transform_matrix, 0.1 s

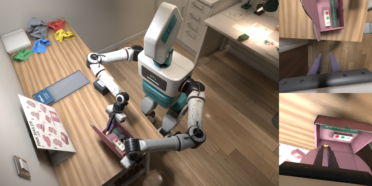R 526 -35 105, 60 1 -80, -2 100 0, 16. L 560 246 180, 0 0 -100, -100 -2 0, 30. Base. Camera 701 454 1157, -41 -43 -81, -70 72 -3
right matrix: -0.798 -0.024 0.603 0.526 -0.020 1.000 0.013 -0.035 -0.603 -0.002 -0.798 0.105; gripper: 0.016
left matrix: 0.020 -1.000 -0.003 0.560 -1.000 -0.020 -0.002 0.246 0.002 0.003 -1.000 0.180; gripper: 0.030
base: 0.000 0.000 0.000

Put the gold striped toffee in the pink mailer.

right matrix: -0.799 -0.025 0.601 0.526 -0.021 1.000 0.013 -0.035 -0.601 -0.003 -0.799 0.063; gripper: 0.013
